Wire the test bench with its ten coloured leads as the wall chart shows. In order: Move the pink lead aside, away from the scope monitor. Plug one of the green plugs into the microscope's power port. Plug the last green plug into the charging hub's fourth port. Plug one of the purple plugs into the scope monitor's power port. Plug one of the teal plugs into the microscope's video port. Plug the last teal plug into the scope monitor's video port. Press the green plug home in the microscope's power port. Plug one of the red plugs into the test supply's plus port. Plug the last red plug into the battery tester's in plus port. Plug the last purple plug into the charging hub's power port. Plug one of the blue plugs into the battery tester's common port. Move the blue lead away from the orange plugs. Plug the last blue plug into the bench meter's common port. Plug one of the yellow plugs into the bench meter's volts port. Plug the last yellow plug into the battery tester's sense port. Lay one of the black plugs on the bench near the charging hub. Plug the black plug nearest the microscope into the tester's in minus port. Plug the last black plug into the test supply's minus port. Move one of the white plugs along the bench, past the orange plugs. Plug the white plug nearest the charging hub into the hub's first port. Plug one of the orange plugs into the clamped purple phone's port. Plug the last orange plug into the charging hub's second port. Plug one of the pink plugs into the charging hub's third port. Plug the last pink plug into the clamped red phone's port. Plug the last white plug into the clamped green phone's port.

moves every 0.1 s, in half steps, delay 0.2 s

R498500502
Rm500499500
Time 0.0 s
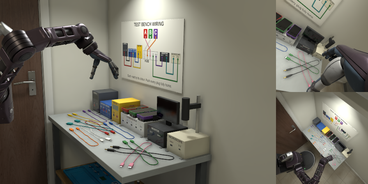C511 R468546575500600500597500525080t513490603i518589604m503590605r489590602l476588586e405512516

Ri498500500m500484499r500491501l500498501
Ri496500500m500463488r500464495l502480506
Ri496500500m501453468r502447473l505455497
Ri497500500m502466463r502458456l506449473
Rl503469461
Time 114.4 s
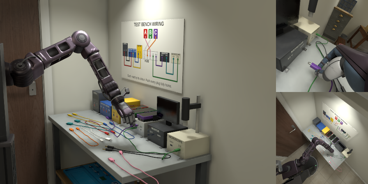C511 R498608603526595515550501413001t513529604i513548606m506538553r492536547l482535543e435514626

R505516505t502517493i503482492e508520499
Rt501514495i501485494e502504500
Rt501509497i501491497
Rt500507498i501492498
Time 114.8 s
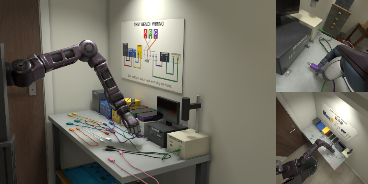C511 R503619604527595514547500411001t513530604i514548606m506538553r492536547l482535543e441522623

Rt501507498m500500501
R507500505500496500500i502491497
R523504516500492500500
R532508521500492500500
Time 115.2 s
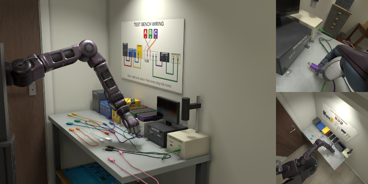C511 R503619603527595514547500412001t513529604i513549606m506538552r492536547l482535543e441522623

R532506519500492500500
R525502514
R516500513
R512500508
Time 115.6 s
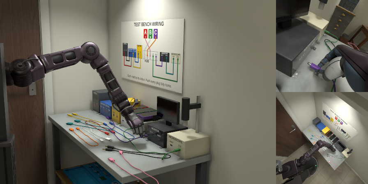C511 R508620607526595515551500414001t513529604i514548606m506538553r492536547l482535543e444525620

R509498507
R507498505r500500501
hold
Rt502510497i501490496
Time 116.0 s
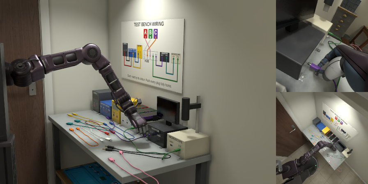C511 R511620609526595516552500415001t513529604i514548606m506538553r492536547l482535543e446526617

Rt502511496i501488495r500501499
Rt502513496i502486495
Rt503517494i503483493m500500499
R501498504500504500500t504520492i504480491
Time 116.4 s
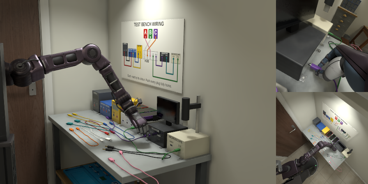C511 R512620609526595516552500415001t512529604i513548606m506538553r492536548l482535543e446526617

R501498506500508500500
R501500508502510500500
R503500508502510500500
R503500508
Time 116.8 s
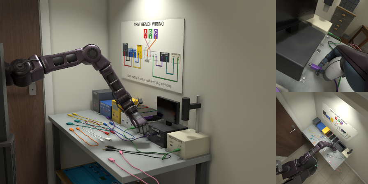C511 R512620610526595515550500413000t512530604i513548606m506538553r492536547l482535543e447526616

hold
R501498506500500498500
hold
hold
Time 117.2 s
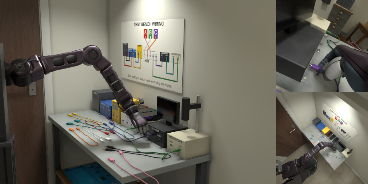C511 R512621610527595514545500411000t511531604i513548606m506538553r492536547l482535543e447527615

hold
R503498506
R505498505
R507498507
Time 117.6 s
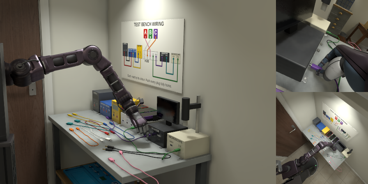C511 R512621610527595514545500411000t511531604i513548606m506538553r492536547l482535543e447527615

R508498509
R508498511
R508498511t508518492i504479490
hold
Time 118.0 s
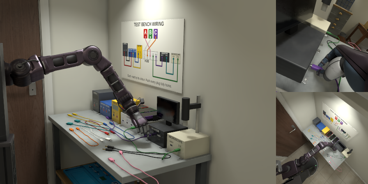C511 R513620610527595513545500411000t510531603i513548606m506538553r492536547l482535543e448528615

R506500509
hold
hold
hold
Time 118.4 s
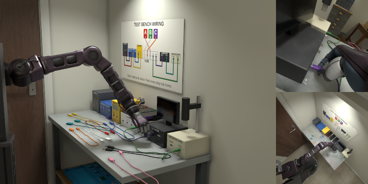C511 R514620610527595513545500411000t509532603i513549606m506538553r492536547l482535543e448528615

Rt510517493
R503498508t510521491i505474488
R500498502500500500500t510522490i505474487
R498498500t505512496i502486495
Rt499500500i500501500
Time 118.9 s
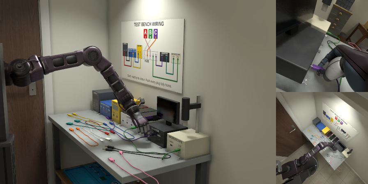C511 R513620610527595513545500411000t510532603i513549606m506538553r492536547l482535543e448528615

Rt499498500i500503500
Rt500496500i500504500
Ri500503500
hold
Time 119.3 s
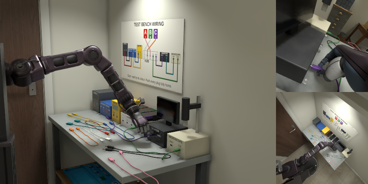C511 R513620610527595513545500411002t509530603i513551606m506538552r492536547l482535543e448528615

Rt501499500i500502500m500500502r500500501l500500501
Rt502499500i500501499m500499504r500498503
R494500499500498500500t502498501m500497505r500498506l500498504
R487502496500492500500t502498501m499500504r500499503l500499503
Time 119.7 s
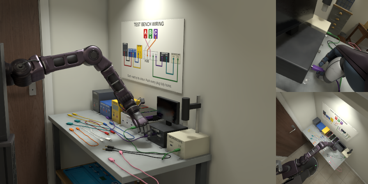C511 R514620610527595513545500411006t509527603i513554606m506538553r492536547l482535543e448528615

R483504493502490500500m499500504r500500502l501498503
R480504491502490500500m500500504r500500502l501499502
R485502492500492500500l501499502
Rm500500502
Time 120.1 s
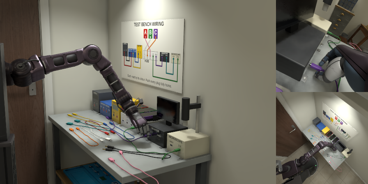C511 R512621610526595515549500413008t512525604i513555605m505537558r492535552l482533547e447527617

R496500499r500500502l500500501
hold
Rt501504500i500496500l500501501
Rr500499501
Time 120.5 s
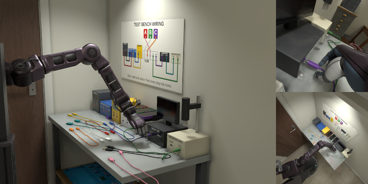C511 R510621609526595516552500415008t512525604i513555605m505536562r492534554l482532549e445526618

Rt500504500i500496500
Rt500504500i500496500
Rt500504500i500496500m500500501
Rt500504500i500495500
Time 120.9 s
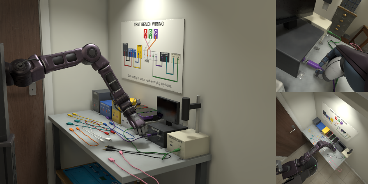C511 R510621609526595516552500415002t513528604i513551605m505536562r492534556l482533550e445526618

Rt500504500i501495500
Rt500504500i501495500
Rt500505500i501494499
Rt500506500i501493498
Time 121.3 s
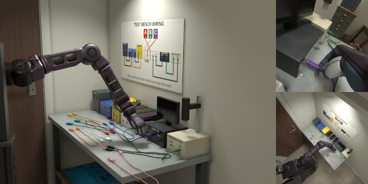C511 R510621609526595516552500415000t512532605i513547606m505536563r492533556l482533550e445526618

Rt500507500i501492498
Rt501509498
Rt502514495i503485494m500500498r500500498l500500499
Rt502518493i503481492m500500497l500500498
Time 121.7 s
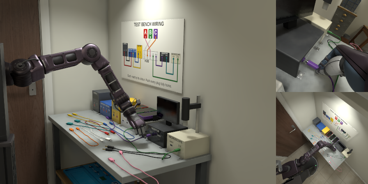C511 R510621609526595516552500414000t512534606i514546606m505536563r492533556l482533550e445526618

R500498502t502520492i503480491r500500497
R503496508t502523490i501479489m500500497l501500498
R505498507500504500500t504526489i504477487m500500497r500500498l501500498
R507498505502508498500t505528488i505476486r500500498
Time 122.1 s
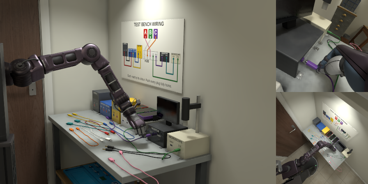C511 R510621608526595516552500414000t512536605i516541605m505536560r492533554l482533548e445526618

R507498507502508498500t507530486i506474485m500500497r500500498l500500498
R508498511500510500500t507531486i506473484r500500498
R508498513500508500500r500500498l500500498
Rm500500497r500500498
